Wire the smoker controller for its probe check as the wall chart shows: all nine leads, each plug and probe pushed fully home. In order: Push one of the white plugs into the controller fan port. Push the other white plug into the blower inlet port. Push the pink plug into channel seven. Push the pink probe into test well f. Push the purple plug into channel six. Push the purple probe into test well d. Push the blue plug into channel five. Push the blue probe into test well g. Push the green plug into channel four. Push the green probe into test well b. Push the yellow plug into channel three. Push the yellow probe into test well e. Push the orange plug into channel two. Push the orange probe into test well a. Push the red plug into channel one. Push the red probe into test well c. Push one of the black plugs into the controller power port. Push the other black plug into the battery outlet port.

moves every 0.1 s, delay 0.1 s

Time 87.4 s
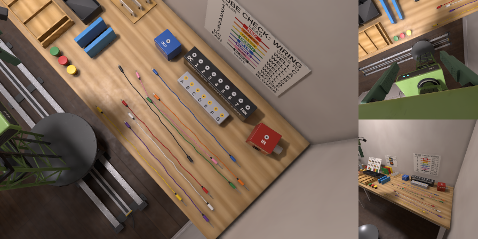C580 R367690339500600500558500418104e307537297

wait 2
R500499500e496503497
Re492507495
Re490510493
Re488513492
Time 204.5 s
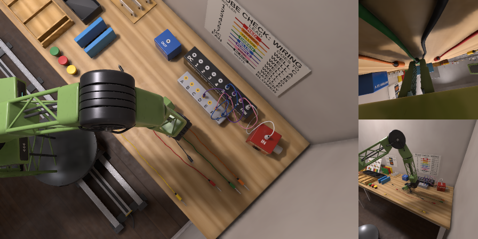C580 R455799328444557560427500432010e454653289

R504470500498499498500
R511463502495497495500
R522460504492495491500
R536458506486492485500
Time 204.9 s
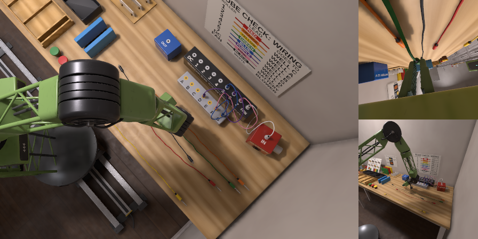C580 R460784329446566553430500429010e445638292

R549458507482490480500
R557458509480488476500
R561459509479487473500
R562462509480487470500
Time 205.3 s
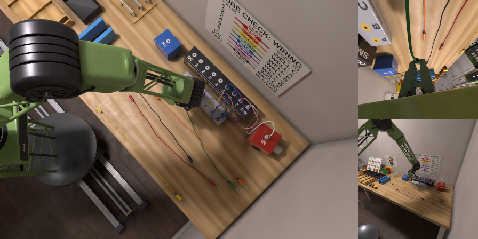C580 R483766331466591523443500418010e430621305

R563467509482487469500
R560478509484488470500
R557489509486488471500
R550496508489489474500
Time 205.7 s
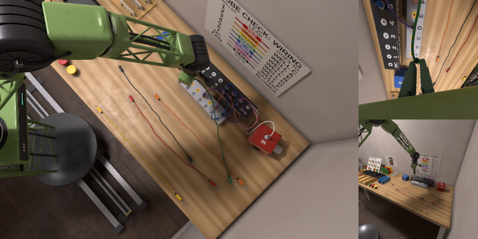C580 R509756335506600497459500409010e422615315

R542499507491491478500
R537500506493493480500
R531502506494493483500
R525502504496494486500
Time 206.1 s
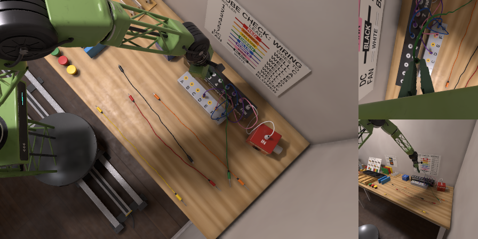C580 R525755338535593489470500405010e422617320

R523502503497495487500
R521505503497496488500
R517510503497496490500
R514515503498497492500
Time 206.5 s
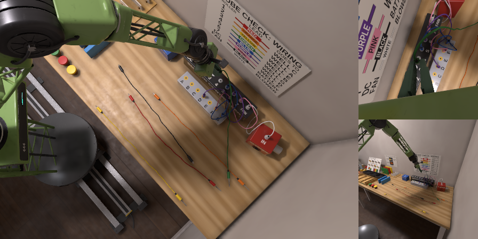C580 R534757339551585487476500403011e425621323

R509523501499498495500
R504529501
R501530500
R500527500
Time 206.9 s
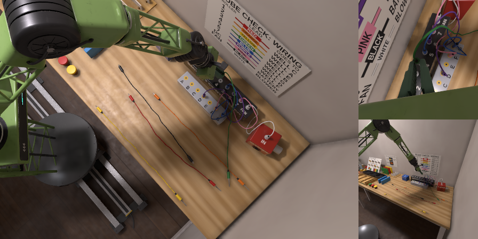C580 R537768340555583487478500402011e430628325

R500521500
R500515500
R500508500
R500503500500500499500
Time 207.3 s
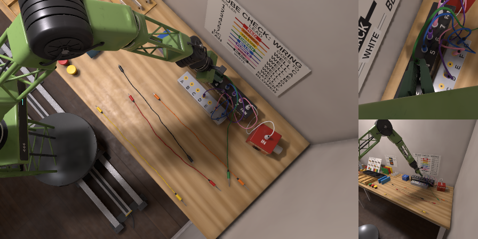C580 R537775340555582487478500402011e434632326

hold
hold
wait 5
R500500500500500499500
R500500500499500498500
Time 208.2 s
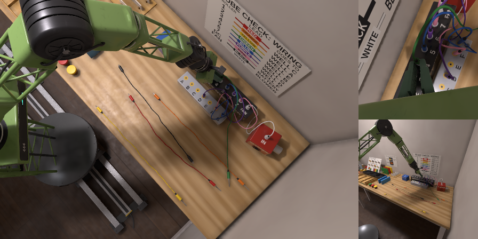C580 R537775340556582487478500402011e434632326

R501501501499500497500
R501502501
R500505500500500499500
R500508499
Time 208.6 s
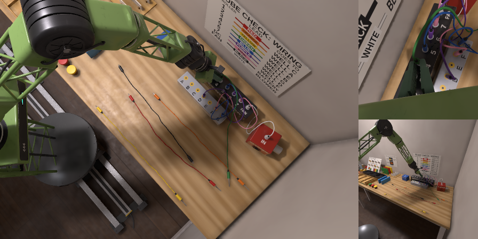C580 R537776340558580487478500402011e434633327

R500511499
R500512500
R499513500
R499513500
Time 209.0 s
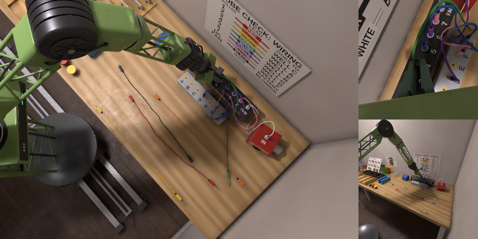C580 R537779340559579487478500402011e436635327

R500512500
R500509500
hold
R500508500
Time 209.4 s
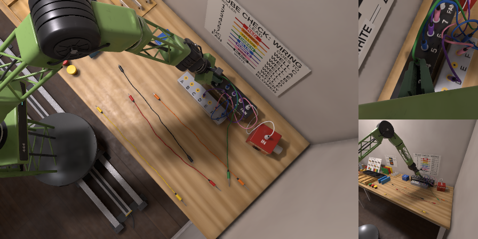C580 R537780340560579487478500402011e436636328

R500506500
R500504500
R500501500
R500499500
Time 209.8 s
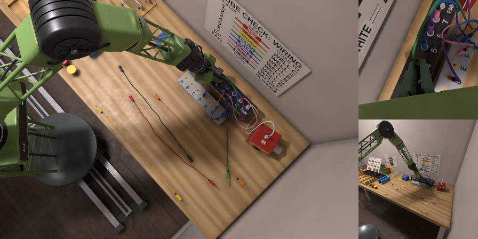C580 R537780340559579487478500402011e436636327

hold
hold
hold
hold
R500499500500500500513
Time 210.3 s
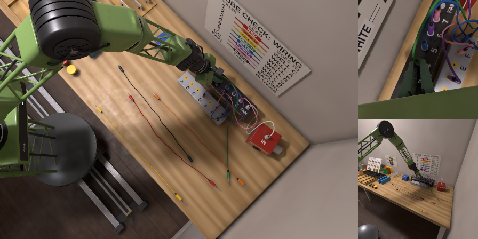C580 R537780340559580487478500402011e436636327

hold
hold
hold
R498498500
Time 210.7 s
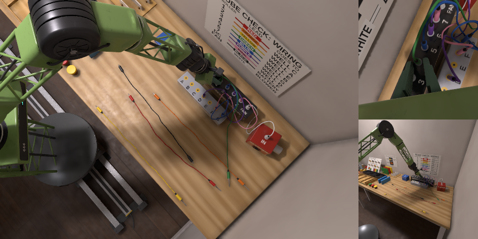C580 R537780340559580487478500402024e436636327

R496495500
R492487502
R487477503
R482467504
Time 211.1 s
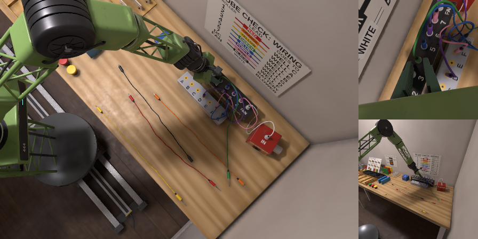C580 R534774340559580487478500402024e432630327

R479461504
R481459504
R485458503
R491465501500499501510
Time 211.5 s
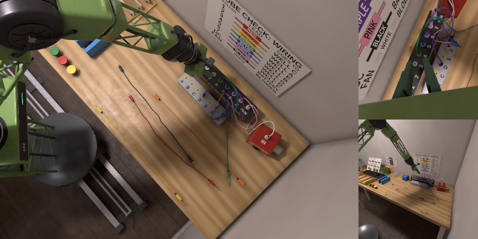C580 R526757342559580487478500402024e420617326

R496479498500498502500
R500492494500497503500
R502498491501495504500
R502499489501494505500
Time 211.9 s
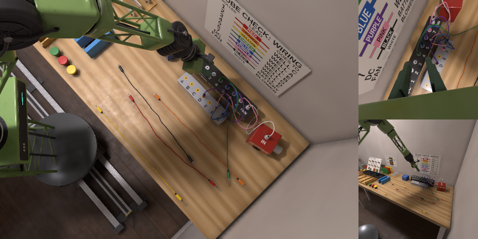C580 R525751340556582490483500401034e417612322

R502500488501494506500
R502501489501494506500
R502501489500494505500
R502500489500494505500
